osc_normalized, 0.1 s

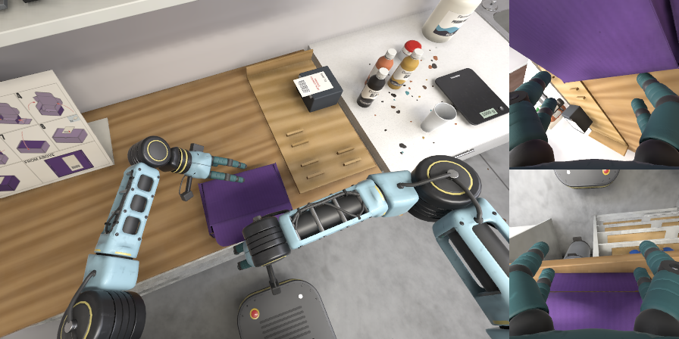R 356 37 983, 0 0 -100, 3 100 0, 103, tips 18 -60 131, 19 60 131, -19 60 131, -19 -60 131. L 587 63 1003, -8 -66 -75, 53 61 -59, 98, tips 18 57 131, 19 -57 131, -19 -57 131, -19 57 131. Base. Camera 316 75 1638, 36 -13 -92, -31 -95 1

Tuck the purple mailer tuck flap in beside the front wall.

[0.000, 0.000, 0.000, 0.000, 0.000, 0.000, -0.86, 0.000, 0.000, 0.000, 0.000, 0.000, 0.000, 0.000, 0.000, 0.000, 0.000, 0.000, 0.000, 0.000, 0.000, 0.000, 0.000, 0.000, 0.000, -0.75, 0.000, 0.000, 0.000, 0.000, 0.000, 0.000, 0.000, 0.000, 0.000, 0.000, 0.000, 0.000, 0.000, 0.000, 0.000]
